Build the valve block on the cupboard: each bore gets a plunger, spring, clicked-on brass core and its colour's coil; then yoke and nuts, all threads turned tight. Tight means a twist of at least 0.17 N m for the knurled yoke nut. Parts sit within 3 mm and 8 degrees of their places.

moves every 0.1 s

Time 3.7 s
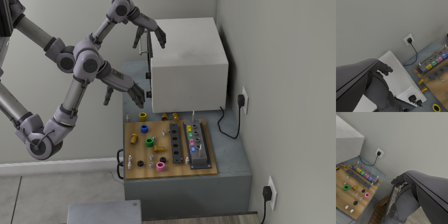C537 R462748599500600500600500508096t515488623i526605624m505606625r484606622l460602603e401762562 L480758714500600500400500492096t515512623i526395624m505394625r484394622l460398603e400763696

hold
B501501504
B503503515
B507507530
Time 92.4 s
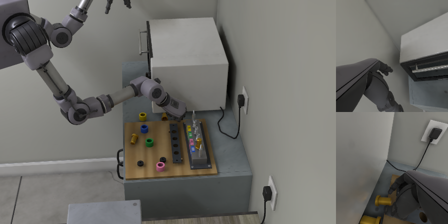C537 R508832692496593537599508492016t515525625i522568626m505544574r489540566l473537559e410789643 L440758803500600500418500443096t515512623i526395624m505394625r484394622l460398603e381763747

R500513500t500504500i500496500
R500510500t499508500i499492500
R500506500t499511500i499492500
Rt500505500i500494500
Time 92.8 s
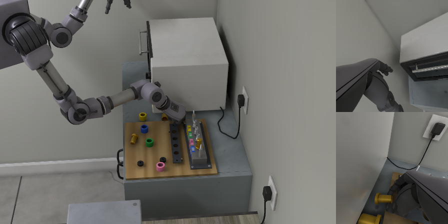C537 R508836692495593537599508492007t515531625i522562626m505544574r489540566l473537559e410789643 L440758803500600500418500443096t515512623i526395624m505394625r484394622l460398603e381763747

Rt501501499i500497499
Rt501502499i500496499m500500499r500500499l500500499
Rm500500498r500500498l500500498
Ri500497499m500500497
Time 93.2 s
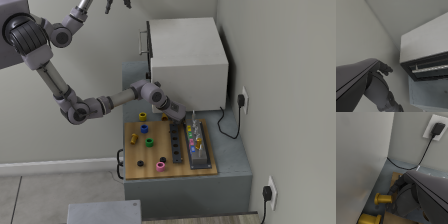C537 R508836692496593537599508492007t515530625i522561626m505544573r489540564l473538558e410789643 L440758803500600500418500443096t515512623i526395624m505394625r484394622l460398603e381763747

Rr500501498
R500498500
R500493500i500498499
R500488500
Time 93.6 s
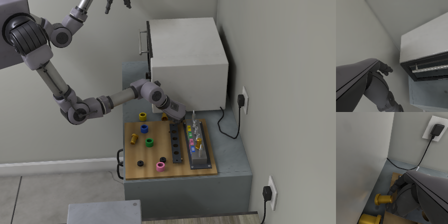C537 R508834692496593537599508492007t515530625i522561626m505544571r489541563l473537557e410789643 L440758803500600500418500443096t515512623i526395624m505394625r484394622l460398603e381763747

R500486500t501502499
R500486500
R501487500i500498500
R501489500t500502500
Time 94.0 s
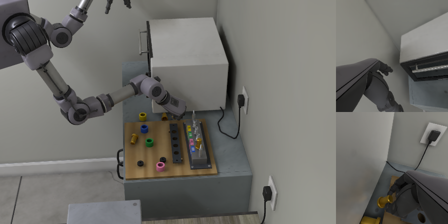C537 R508830692496593537599508492007t515530624i522561626m505544571r489541563l473537557e410789643 L440758803500600500418500443096t515512623i526395624m505394625r484394622l460398603e381763747

R500492500r500499501
R500495500
Rm500500501
hold
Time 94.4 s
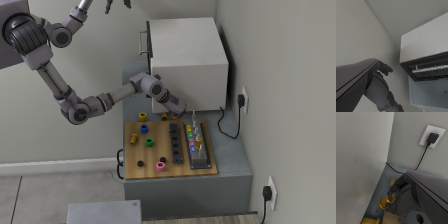C537 R508827692496593537599508492007t515530625i522561626m505544571r489540564l473537557e411789643 L440758803500600500418500443096t515512623i526395624m505394625r484394622l460398603e381763747

hold
R501492498499499500500t501504499i500496499
R503483494t501507498i500493498m500500498r500501498l500501498
R508475485497500499500t501508498m500500497r500500497
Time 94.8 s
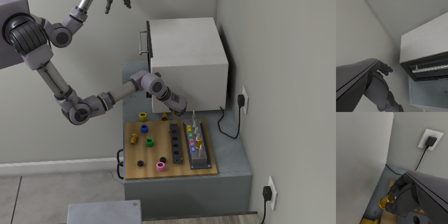C537 R509823690495593536599508492006t514531624i522561626m505544571r489541563l473538556e412788642 L440758803500600500418500443096t515512623i526395624m505394625r484394622l460398603e381763747

R511474475494500499500t501509498i499492498m500500497r500500497l500500498
R516474465491500498500t501508498i499492497m500500497r500500497l500500498
R520475459489500498500m500500497l500500498
R522478455489500498500m500500497r500501498l500501498
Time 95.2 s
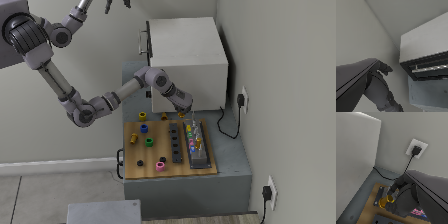C537 R515814677498597526600505491005t514532624i522560626m505544567r489541560l473538554e418786634 L440758803500600500418500443096t515512623i526395624m505394625r484394622l460398603e381763747

R522481454489500498500t502507498m500500497r500501498
R521484453488500498500
R521485453488500498500
R520491456490500498500
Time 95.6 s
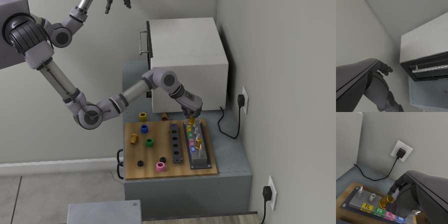C537 R525806655501600509600500491005t514532624i522560625m505544565r488541558l473539553e426781624 L440758803500600500418500443096t515512623i526395624m505394625r484394622l460398603e381763747

R518498462492500499500
R512506473495500499500
R507511485
R502511494
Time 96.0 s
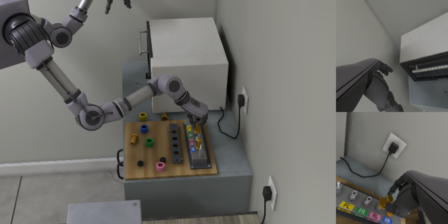C537 R529809645502600503600499491005t514532624i522560625m505544565r488541558l473539553e429778618 L440758803500600500418500443096t515512623i526395624m505394625r484394622l460398603e381763747

hold
hold
hold
R500500500499500500500
R500501500497500499500
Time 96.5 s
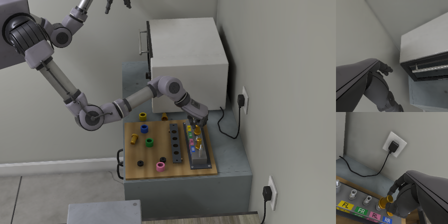C537 R529810645502600502600498491005t514532624i522560625m505544565r488541558l473539553e428778617 L440758803500600500418500443096t515512623i526395624m505394625r484394622l460398603e381763747

R500502501495500499500
R500504501
R500505500
R500505499
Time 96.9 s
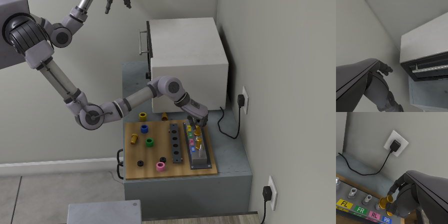C537 R529811645503600498600497491005t514532624i522560625m505544565r488541558l473539553e428779620 L440758803500600500418500443096t515512623i526395624m505394625r484394622l460398603e381763747

R500506500
R500506501t503508498m500501500r500501499l500501499
R500505500
R500504500
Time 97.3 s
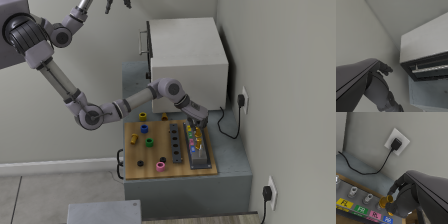C537 R529813645503600498600497491006t514531624i522560625m505545565r488542557l472540552e427779620 L440758803500600500418500443096t515512623i526395624m505394625r484394622l460398603e381763747

hold
hold
hold
R500504500
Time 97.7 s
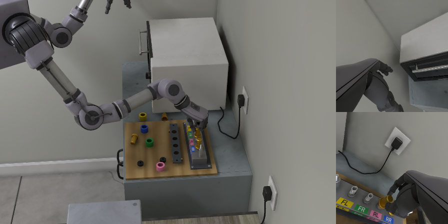C537 R529814645503600498600497491006t515531624i522560625m505545565r488542557l472540552e427779620 L440758803500600500418500443096t515512623i526395624m505394625r484394622l460398603e381763747

R500509500
R499511500
R500510500t501506499i499495499
R500507500t501502500i500498500
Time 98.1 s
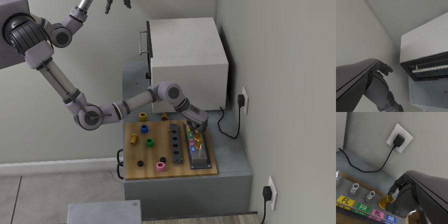C537 R529818645503600498600497491006t515531624i522560626m505545565r488542557l472540552e427780621 L440758803500600500418500443096t515512623i526395624m505394625r484394622l460398603e381763747

R500504500t500499500i500500499
Ri500500499
Rt500499500i500501500
Rt500499500i500501500
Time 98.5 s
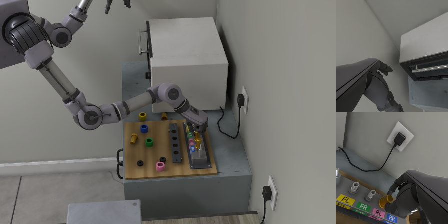C537 R529819645503600498600497491008t514530624i522561625m505545565r488542557l472540552e426780621 L440758803500600500418500443096t515512623i526395624m505394625r484394622l460398603e381763747

Rt500497500i500503500
Rt500497500i500503500
hold
Rm500499505r500498504l500499503
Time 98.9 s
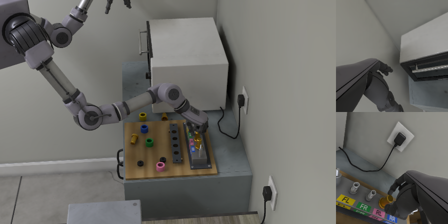C537 R529819645503600498600497491013t514527625i522565626m505545565r488542557l472540552e426780621 L440758803500600500418500443096t515512623i526395624m505394625r484394622l460398603e381763747

R500500500500499500500t500498500i500503500m500499507r500498506l500498505
R500501500500498500500i500503500m500499507r500498507l501498506
R500502500501496500500m500500505r500499505
R500503500501494501500t501499500r500500503
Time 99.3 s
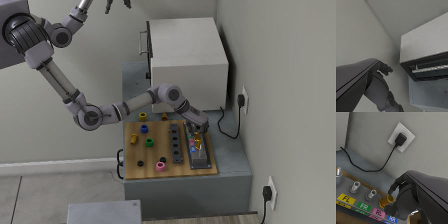C537 R529819645503600499600497494015t514525625i522568626m505544572r489540564l473538558e426780621 L440758803500600500418500443096t515512623i526395624m505394625r484394622l460398603e381763747

R500505500501493501500r500500502l500500501
R500506500501492501500t501503500i500498500m500500501l500500501
R500508500501493501500t500507500i500495500
R501508500500494501500t500510500i499492500
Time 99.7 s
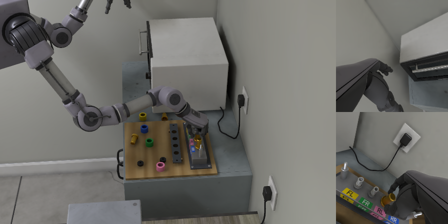C537 R529821645501600500600499504012t515528625i522566626m505544574r489540566l473538559e426779618 L440758803500600500418500443096t515512623i526395624m505394625r484394622l460398603e381763747

R501506500500496501500t500505500i500495500
R500502500t500505500i500494500
Rt501505498i500494498m500500499
Rt501512496i499488496m500500497r500500497l500500498
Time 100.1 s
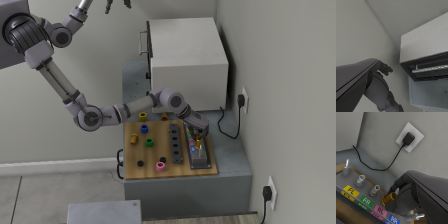C537 R529823645500600500600500508005t515532625i522562626m505544574r489540566l473538559e427779618 L440758803500600500418500443096t515512623i526395624m505394625r484394622l460398603e381763747

Rt502517494i499483493
Rm500500497r500500497l500500497
Rt504517494i499483493m500500497r500500497
R500502500m500500497r500500497l500500498
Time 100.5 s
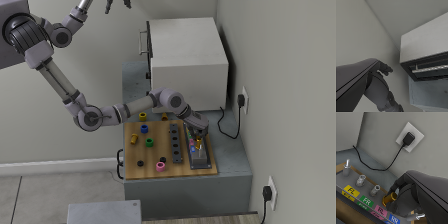C537 R529823645500600500600500508003t513533624i522560625m505544570r489540562l473538556e427779618 L440758803500600500418500443096t515512623i526395624m505394625r484394622l460398603e381763747

R500504500m500500497r500500497l500500498
R499506500
R497509500m500500497r500501497l500500498
R496511500
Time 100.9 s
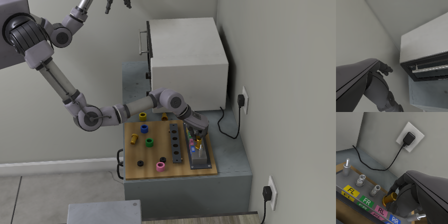C537 R530824645501600500600499508004t513533624i522559625m505544567r489540559l473538554e426779619 L440758803500600500418500443096t515512623i526395624m505394625r484394622l460398603e381763747

R495514500m500500497r500501498l500501498
R493516500
R492518500t504518494m500501498r500501499l500501498
hold
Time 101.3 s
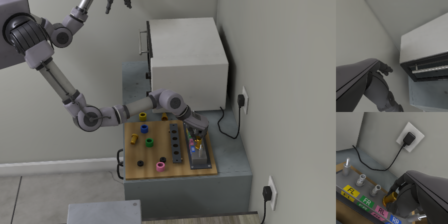C537 R530824646502600500600498508004t512533624i522559625m505544564r488541557l473538552e426780619 L441758803500600500418500443096t515512623i526395624m505394625r484394622l460398603e381763747

hold
R494512499t504519495r500501499l500501499
R495507499
R497502499
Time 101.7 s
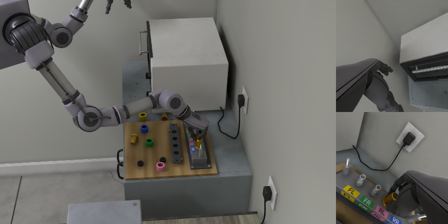C537 R530824646502600500600498508005t512532624i522559624m505545563r488542556l472539551e426780618 L441758803500600500418500443096t515512623i526395624m505394625r484394622l460398603e381764747

R499498499
hold
hold
hold
hold
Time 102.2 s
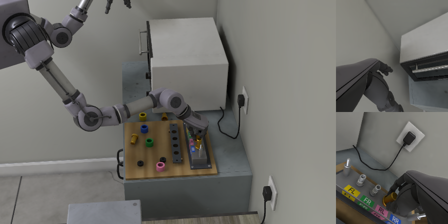C537 R529824646501600500600499508004t512533624i522560625m505545563r488543556l472540551e427779619 L440758803500600500418500443096t515512623i526395624m505394625r484394622l460398603e381763747

Rt502508498i499491498
R500501499t499500500i500499500
Rt500499500i500501500
hold
Rt500500499i500501500
R500501500t500499500
Rt500495500i500504500
Rt500496500i500505499
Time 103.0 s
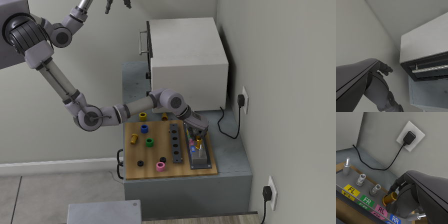C537 R529824645500600500600500508010t512529624i522564626m505545563r488543556l472540551e427779619 L440758803500600500418500443096t515512623i526395624m505394625r484394622l460398603e381763747

hold
R500498500t501499500i500501500m500499504r500499504l500499503
R500490500t502497500i500502500m500499507r500499505l500499504
R499482501m500498507r500499505l500499504
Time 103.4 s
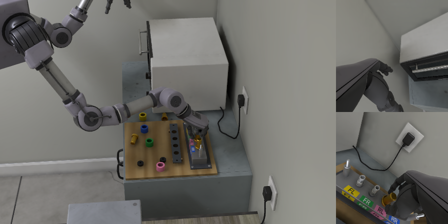C537 R529823645500600500600500508013t513527624i522567625m505544567r488542559l473539553e427779618 L440758803500600500418500443096t515512623i526395624m505394625r484394622l460398603e381763747

R495476509501500500500i500501500m500500506r500499505l500499505
R488477519503501501500t501500500m500500505r500498506l500499505
R479488532506502501500t501504500i500499500r500499504
R473503541509504502500t501509499i499494499m500500499r500500501l500500501
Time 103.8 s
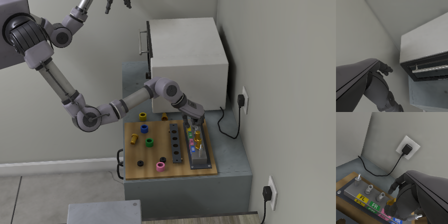C537 R523814655500600506600500506013t515527624i522568625m505543574r489540565l473538559e425780619 L440758803500600500418500443096t515512623i526395624m505394625r484394622l460398603e381763747

R469513546512505502500t501500500i500499500m500500501r500500501l500500501
R470515545513505502500
R470515544513504502500t500495501
R470516544513504501500i500501501
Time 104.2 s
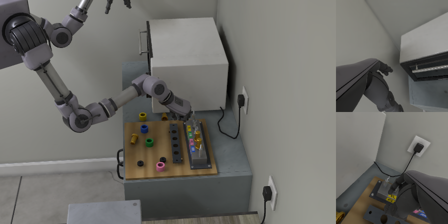C537 R511820674498597523600502499014t515526624i522567625m505543575r489540566l473538560e415787628 L440758803500600500418500443096t515512623i526395624m505394625r484394622l460398603e381763747

R470517546513504501500
R471518545513504501500
R473516542511504501500
R476516537509503501500
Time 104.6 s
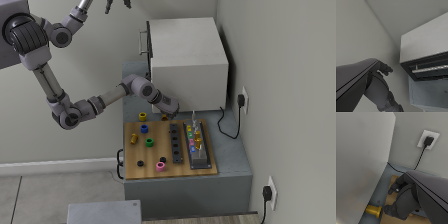C537 R499827692499592539600504494015t515525625i522567626m505543575r489540566l473538560e403792639 L440758803500600500418500443096t515512623i526395624m505394625r484394622l460398603e381763747

R482514530506502500500
R488512521
R494507511
hold
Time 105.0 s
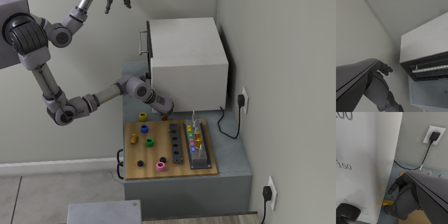C537 R495831700500591542600504493015t515525625i522567626m505543575r489540566l473538560e396792647 L440758803500600500418500443096t515512623i526395624m505394625r484394622l460398603e381763747

hold
hold
R500504501
R500508502
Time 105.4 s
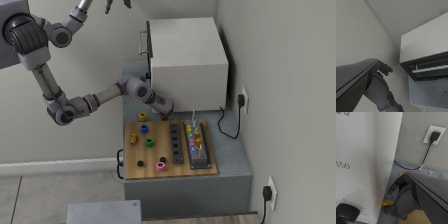C537 R495832700500591542600504493015t515525625i522567626m505543575r489540566l473538560e397792647 L440758803500600500418500443096t515512623i526395624m505394625r484394622l460398603e381763747

R500513503
R500514503
R500513502
R500511500t500503500i500497500
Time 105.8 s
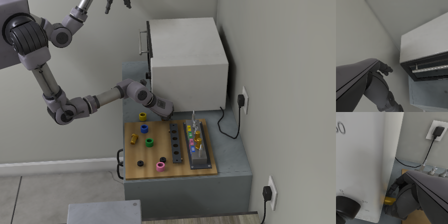C537 R495837701500591542600504493015t515525625i522567626m505543575r489540566l473538560e397792648 L440758803500600500418500443096t515512623i526395624m505394625r484394622l460398603e381763747

R500509500t500507500i500494500
R500506500i500494500
R500503500t500506500i500494500
hold
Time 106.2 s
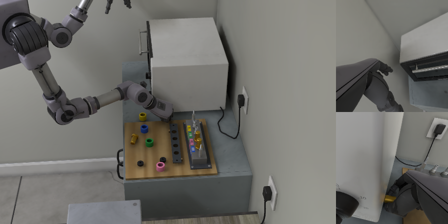C537 R495839701500591542600504493006t515531625i522562626m505543574r489540566l473538560e397792648 L440758803500600500418500443096t515512623i526395624m505394625r484394622l460398603e381763747

Rt500503499i500496499m500500499r500500499l500500499
Rm500500498r500500498l500500498
Rm500500497r500500497
Rl500500498
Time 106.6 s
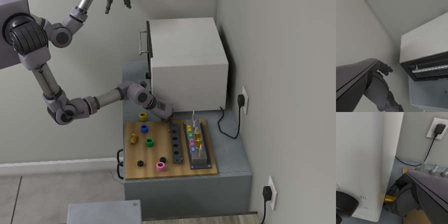C537 R495839701500591542600504493006t515531625i522561626m505543572r489540564l473538558e397792648 L440758803500600500418500443096t515512623i526395624m505394625r484394622l460398603e381763747

R499500500
R500496498i500498499
R500491497
R501487495
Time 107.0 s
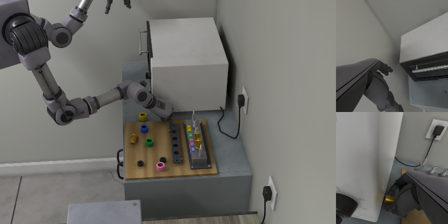C537 R495837700500591542600504493006t515531625i522561626m505543571r489540563l473538557e397792647 L440758803500600500418500443096t515512623i526395624m505394625r484394622l460398603e381763747

R501485494
R501485491t501502499
R501485488498498501500
R502484485493494500500l500500501
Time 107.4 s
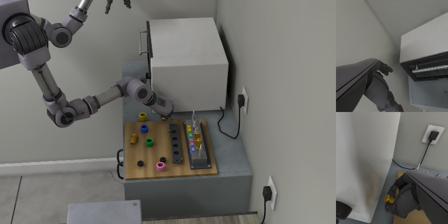C537 R495831696498591540600504494006t515531624i522561626m505543571r489540563l473538557e397793644 L440758803500600500418500443096t515512623i526395624m505394625r484394622l460398603e381763747

R503484483488490499500
R503485482484488499500r500500501
R503488481483488499500
R502491484485489498500t500502500
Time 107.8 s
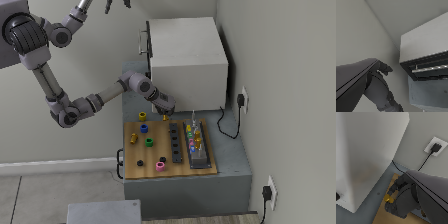C537 R496826688495598520599503510006t515531624i522561626m505543571r489540564l473538558e401792642 L440758803500600500418500443096t515512623i526395624m505394625r484394622l460398603e381763747

R502493486487490497500
R501496491490493498500
R500498496493496499500
R500499499
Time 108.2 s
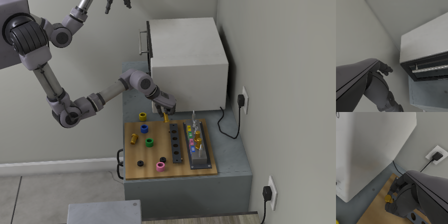C537 R497824684497600507598502518007t515530625i522561626m505543571r489540564l473538558e402792642 L440758803500600500418500443096t515512623i526395624m505394625r484394622l460398603e381763747

hold
hold
hold
R505494498502499500500t501505499i500497499
